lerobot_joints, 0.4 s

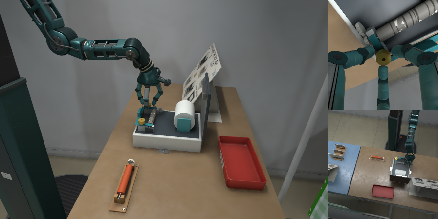R joints 79 20 75 21 -63 144, 194 -447 889, -4 4 -100, -67 74 6, 33, tips 0 -25 153, 21 12 153, -22 13 152. Torso joints 815. Base. Camera -606 -765 1353, 83 25 -50, 31 -95 2
{"j1.pos": 79.4, "j2.pos": 19.6, "j3.pos": 74.7, "j4.pos": 20.5, "j5.pos": -63.3, "j6.pos": 144.1, "grip.pos": 22, "thumb_x.pos": 0.0, "thumb_y.pos": -24.8, "thumb_z.pos": 152.5, "index_x.pos": 21.3, "index_y.pos": 12.3, "index_z.pos": 152.7, "middle_x.pos": -21.9, "middle_y.pos": 12.6, "middle_z.pos": 152.2, "t1.pos": 814.8, "forward.pos": 0.0, "left.pos": 0.0, "turn_left.pos": 0.0}

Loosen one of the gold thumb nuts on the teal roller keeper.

{"j1.pos": 79.4, "j2.pos": 19.6, "j3.pos": 74.7, "j4.pos": 20.5, "j5.pos": -63.4, "j6.pos": 143.9, "grip.pos": 13, "thumb_x.pos": 0.0, "thumb_y.pos": -17.2, "thumb_z.pos": 152.5, "index_x.pos": 16.3, "index_y.pos": 9.3, "index_z.pos": 152.7, "middle_x.pos": -15.2, "middle_y.pos": 9.1, "middle_z.pos": 152.3, "t1.pos": 814.8, "forward.pos": -0.1, "left.pos": 0.0, "turn_left.pos": 0.0}
